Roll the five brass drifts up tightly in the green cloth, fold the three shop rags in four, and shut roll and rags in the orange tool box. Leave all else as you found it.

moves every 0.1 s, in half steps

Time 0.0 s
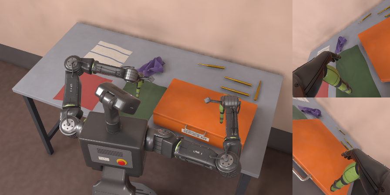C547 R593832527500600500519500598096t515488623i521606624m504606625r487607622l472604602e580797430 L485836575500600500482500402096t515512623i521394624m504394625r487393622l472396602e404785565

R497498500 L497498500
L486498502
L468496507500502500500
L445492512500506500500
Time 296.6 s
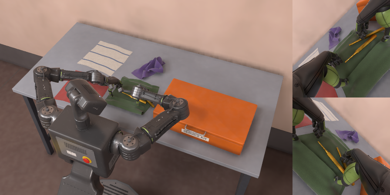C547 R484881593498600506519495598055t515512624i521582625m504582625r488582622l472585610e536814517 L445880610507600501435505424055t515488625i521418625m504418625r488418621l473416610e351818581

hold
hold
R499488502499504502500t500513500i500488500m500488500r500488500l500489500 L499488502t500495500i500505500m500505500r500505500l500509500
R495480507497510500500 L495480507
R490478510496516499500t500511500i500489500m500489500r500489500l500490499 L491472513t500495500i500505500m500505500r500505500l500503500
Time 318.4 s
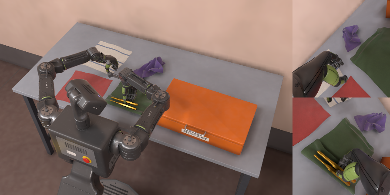C547 R463880591486588455526547584011t515530625i520557626m504556626r488554621l473551609e514818534 L438867644504600497435501424036t514479624i521428626m504427625r488426621l473425610e358813583

Rt500498500i500502500m500502500r500502500l500502500
Rt500496500i500504500m500504500r500505500l500505500
Ri500508499m500509499r500509500l499511500
Rt500499500i500506500r500509500l500512500
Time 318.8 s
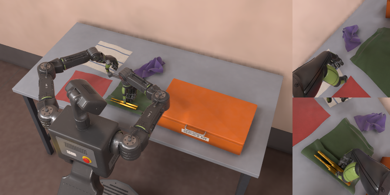C547 R463880591486588455526547584021t515527625i520562626m504562626r488560621l472558609e514818534 L438867644504600497435501424036t514479624i521428626m504427625r488426621l473425610e358813583

Rt500502500i501503500
Rm500501500l500506500
Rt500502500
hold
hold
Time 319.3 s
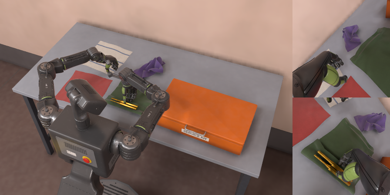C547 R463880591486588455526547584020t515529625i521564626m504564625r488564621l472566609e514818534 L438867644504600497435501424036t514479624i521428626m504427625r488426621l473425610e358813583

R501484498t500492500i500508500m500508500r500509500l500508500 L502498497
R504470501 L504500498
R510466507506498499500l500507500 L508502499
R515470513511498498500 L512502501
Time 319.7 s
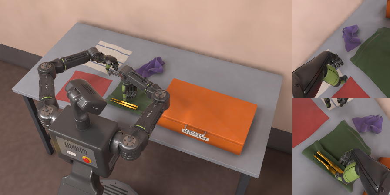C547 R464876592486589456526546585033t515523625i521571626m504571626r488572621l472573609e514816534 L438867644504600497435501424036t514479624i521428626m504427625r488426621l473425610e359813583

R526476518517498497500 L516504499
R539480525520496497500 L520504497
R550484530520496497500 L522504496
R555486534518496495500 L525504496
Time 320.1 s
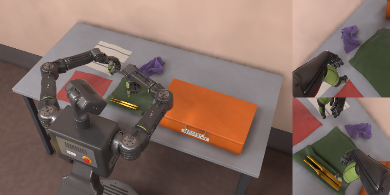C547 R472872599490594468525533591036t515521625i521572626m504572626r488573621l472575609e519814531 L443869645504600497435501424036t514479624i521428626m504427625r488426621l473425610e362814584

R555490534518496495500e520492485 L525506496
R553494535520496497500 L526506494
R550496533520496497500 L523506494
R546496535517496497500 L528502495
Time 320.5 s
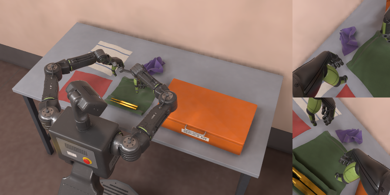C547 R484871607494598481523520595036t515521625i521572626m504572626r488573621l472575609e523814528 L448871644504600497435501424036t514479624i521428626m504427625r488426621l473425610e367816585

R545504537516498499500 L528508495e531498505
R546508539516498499500 L528510495
R546510539516498499500 L526510494
R541514536516498499500 L527514492
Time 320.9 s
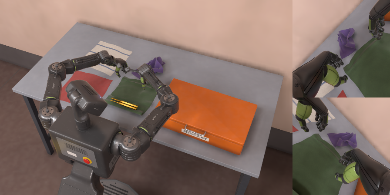C547 R494873616495600492521509597036t515521625i521572626m504572626r488573621l472575609e525817528 L454873644504600497435501424036t514479624i521428626m504427625r488426621l473425610e372816586

R534514531514498498500 L523514494
R526518526514498498500 L522516493
R519526518 L515522496
R515530513 L511526495
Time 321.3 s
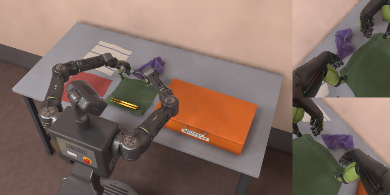C547 R500877623497600500520500598036t515521625i521572626m504572626r488573621l472575609e525821527 L459878643504600497435501424036t514479624i521428626m504427625r488426621l473425610e376819586

R506528509 L508524496
R502520504 L505516496
R501512498 L502508497
R501502498
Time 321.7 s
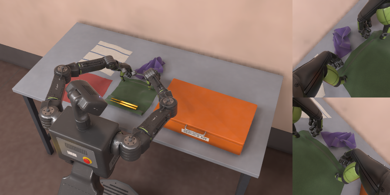C547 R501883624497600500520501598036t515521625i521572626m504572626r488573621l472575609e523824528 L460882643504600497435501424036t514479624i521428626m504427625r488426621l473425610e378821586

hold
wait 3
R500500497 L500500497
R500504497 L500504497
R498510496e495502504 L500510497
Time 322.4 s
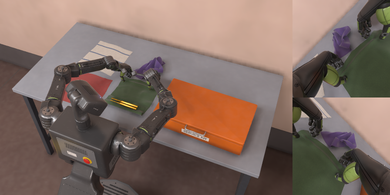C547 R501883624497600500520500598036t515521625i521572626m504572626r488573621l472575609e523825528 L460882643504600497435501424036t514479624i521428626m504427625r488426621l473425610e378821586

R498514496e496502499 L500514497
R498512496 L500512497
R500512497 L500510497
R498510496 L500510497
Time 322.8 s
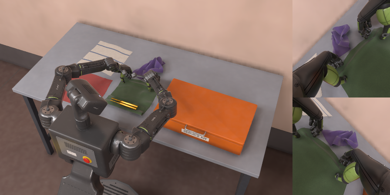C547 R501886624497600500520500598036t515521625i521572626m504572626r488573621l472575609e523825528 L460886643505600497435501424036t514479624i521428625m504428625r488426621l473425610e378822586

hold
R500502497 L500506497t501500500i501499500m500499501
hold
Ri500501500
Ri500501500
Rt500507500i500494500m500495500r500496500l500495500 Lt501495500i500505500m500504501r500505500l500503500
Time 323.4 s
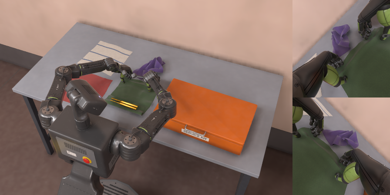C547 R501887624497600501520500598036t515521625i521572626m504572626r488573621l472575609e522826529 L460886643505600498435501424037t515480624i521427625m504428625r488426621l473425610e379823586

R501502496t500506500 L496506495
R500502493t500506500i500493500m500494500r500496500l500495500 L495506494t500495500i500505500m500505500r500505500l500504500
R500502490t500506500i500493500m500494500r500496500l500495500 L493506493t500496500i500505500m500505500r500505500l500504500
R500502490t500505500i500493500m500494500r500496500l500495500 L493506493t500496500i500505500m500505500l500505500
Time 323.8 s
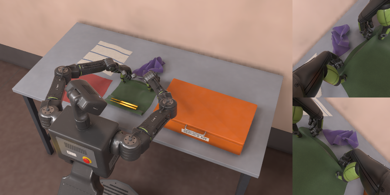C547 R500887623496600501520500598022t515528625i521565626m504566626r488568621l472569609e523826528 L460886642505600498435501424026t515475624i521433626m504433625r488433621l473429610e378822586

R500502493t500505500i500493500m500494500r500496500l500495500 L493506493t500496500i500506500r500505500l500505500
R500502493t500506499i500493499m500494499r500496500l500494500 L493506493t500496500i500506500m500504500r500505500l500506500
R501502491t500506499i500492499m500494499r500496500l500494500 L493506493t500496500i499506499m500504500l500506500
R502502490t500505500i500493500m500495500r500496500l500494500 L491506491t500496500i499507499m500504500r500505500l500506500
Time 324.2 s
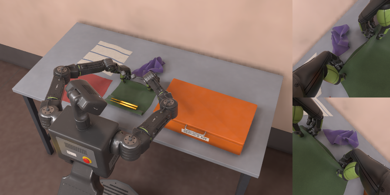C547 R500887622496600501519500598010t515533624i521558626m504559625r488564621l472563609e524826527 L459886641505600498435502424017t515471624i522438626m504438625r488438621l472435610e376822586

R502502490t500504500i500494500m500496500r500496500l500494500 L491506491t500496500i499506499m500504500r500505500l500506500
R502502490t500504500i499493499m500495500r500496500l500494500 L493506493t500497500i500504500m500504500r500505500l500506499
R501502491t500505500i499493498m500495500r500496500l500494500 L493506493t500497500i500504500m500504500r500505500l500507499
R501502491t500505500m500495500r500496500l500494500 L492504494t500497501i500504501m500504501r500505500l500506500
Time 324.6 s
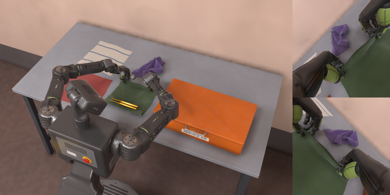C547 R500887621496600501519500598000t515537625i521552626m504554625r488559621l472555610e525825527 L458886640505600498435501424006t514465624i521445625m504443625r488444622l472443609e375822586

Rt500506500m500494500r500496500l500495500 L492504494t501497500i500504500r500505500l500505500
Rt500504499i500497499m500496499r500495500 Lt500496500i500506499m500504500r500505500l501505500
Rt501514496i499491497m500496498r500491500 Lt500494500i500506498m500505500r500505500
R503504495t502524491i498486495m500493496 L496506499m500505500r500504500
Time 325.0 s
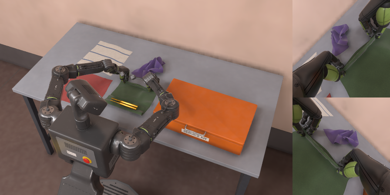C547 R500886621496600501519500598000t515538626i522552626m504552627r488552621l472549610e526825526 L458886640505600498435502424000t515462625i521448626m504448625r488451622l473450609e374822586

Rt503531486i498482492m501491495 Lt500498499i500503499m500505500l500501500
Rm501491495 Lt501492497i499504498m500501499
Lt502482494i499510497m500503498
Rt504529487 Lt503473489i498514494m500505497
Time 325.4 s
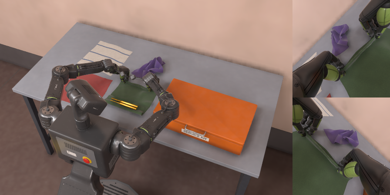C547 R499887620496600501519500598000t514539625i519552626m504552626r488547621l472549610e526825526 L458886640505600498435501424000t515462625i521449626m504450625r488453622l473451609e375822586

Lt503471488i498516494m501506497
hold
hold
R503500495 L494502498i502517493
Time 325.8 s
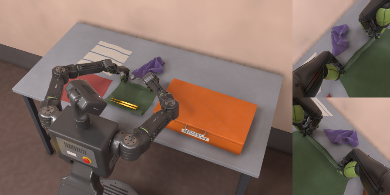C547 R499887620496600501519500598000t514539625i519552626m504552626r488547621l472549610e526825526 L458886640505600497435501424000t514460625i517448626m505450625r488453622l472451609e375822586

R503496495 L492498497
R503490492 L493492495
R503484492 L493486495
R503482492 L495484494
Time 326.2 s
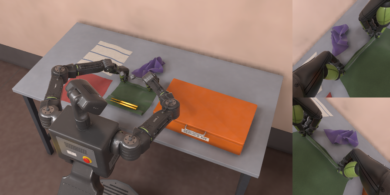C547 R499885620496600500519500598000t514540625i519552626m504551626r488547621l472549610e526824526 L457885639505600497435501424000t515460625i519448626m505450625r488453622l472451609e373821586

R503484492 L495484494
R503488492 L495486497
R503490495 L497490498
hold
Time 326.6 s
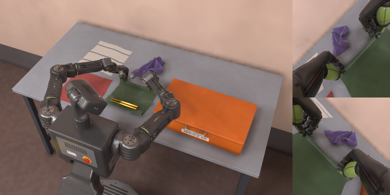C547 R499883619496600500519500598000t514540625i519552626m504551626r488547621l472549610e527823525 L457882638505600497435501424000t515460625i519448626m505450625r488453622l472451609e372820586

L497496500
hold
hold
R501490491 L495488494
R498482486 L492480487
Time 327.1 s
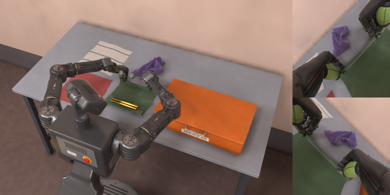C547 R498882618496600500519500598000t514540625i519552626m504551626r488547621l472549610e528823525 L457881638505600497435501424000t515460625i519448626m505450625r488453622l472451609e372820586

R494470481 L488472482
R491466474 L486466475
R489466470e514474490 L485466472
R487470469e512476489 L484468471e478480497
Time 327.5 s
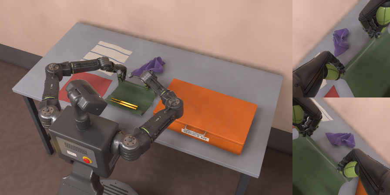C547 R496876613496600501520500598000t514540625i519552626m504551626r488547621l472549610e531819523 L454876632505600497435501424000t515460625i519448626m505450625r488453622l472451609e367817585

R487472466 L483470468499500502500e476478496
R485470465497500500500 L483470466e475478494
R486474464 L481474465496500502500
R486476461497500500500 L479478463
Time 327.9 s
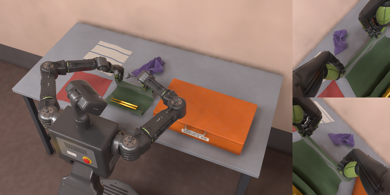C547 R492870606496600500520501598000t514540625i519552626m504551626r488547621l472549610e534816520 L450870625504600496435499424000t515460625i519448626m505450625r488453622l472451609e361812584

R486478461497500500500 L482476463497500500500
R486484461496500502500 L480482462
R484488460 L479486463496500502500
R484490460496500502500 L480492462
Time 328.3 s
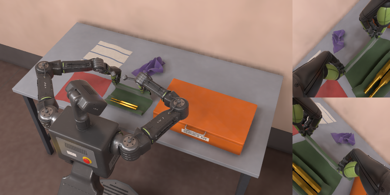C547 R488868598495600498519503598000t514540625i519552626m504551626r488547621l472549610e536814517 L447867617503600494435498424000t515460625i519448626m505450625r488453622l472451609e356811582

R484494460494500501500 L480494462496500502500
R484496460494500501500 L479496461495500504500
R484498460494500501500 L479496461495500504500
R486498458493500503500e506492492 L479496461495500504500e479490492
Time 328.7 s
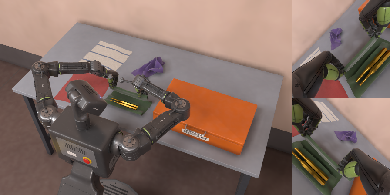C547 R484867590494600494519507598000t514540625i519552626m504551626r488547621l472549610e538813515 L443867609502600491435494424000t515460625i519448626m505450625r488453622l472451609e351810581

R486498458493500503500e505490493 L479496461493500503500
R486498458494500501500 L480496459493500503500
R486498458494500501500 L479498461495500504500
R486498458493500503500 L479498461495500504500
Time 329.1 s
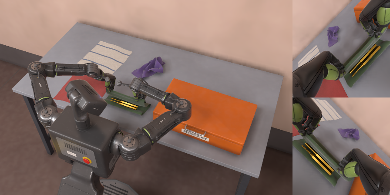C547 R480867581492599490519511598000t514540625i519552626m504551626r488547621l472549610e539812514 L439866600500599487435490424000t515460625i519448626m505450625r488453622l472451609e347809579

R484502460493500503500 L479502463493500503500
R486506461493500503500 L479506463492500504500
R486510461492500501500 L479510463494500505500
R486514461492500501500 L479514463494500505500
